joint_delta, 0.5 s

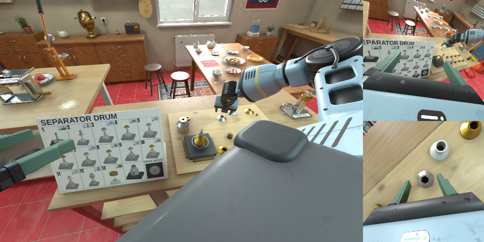R joints -42 112 21 91 -112 46 91, 459 -618 73, 25 -37 -89, -83 -56 0, 68. L joints 87 52 -55 138 65 -50 -141, 415 55 376, 49 -79 -38, -82 -57 12, 110. Torso joints 478. Base. Head -38 44. Camera 127 -51 584, 57 -44 -69, -62 -79 0

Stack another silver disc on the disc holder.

R434525510468494453528500 B500500500
